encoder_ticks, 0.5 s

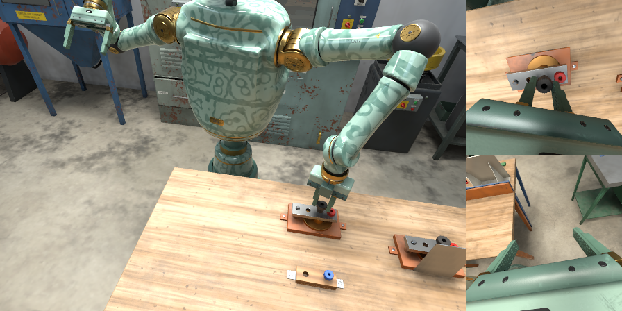R joints -1 65 59 143 -129 123 -26, 321 -373 408, 71 19 -68, 33 -94 8, 110. L joints -27 118 -16 120 -100 42 -162, 297 449 90, 0 -1 -100, 9 100 -1, 31. Torso joints 407. Base. Camera 912 454 750, -68 -34 -65, -46 89 2
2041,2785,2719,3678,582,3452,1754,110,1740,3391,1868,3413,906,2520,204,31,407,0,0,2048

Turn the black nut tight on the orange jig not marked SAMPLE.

2041,2785,2719,3678,582,3452,1754,110,1748,3371,1869,3409,898,2544,371,42,407,0,0,2048
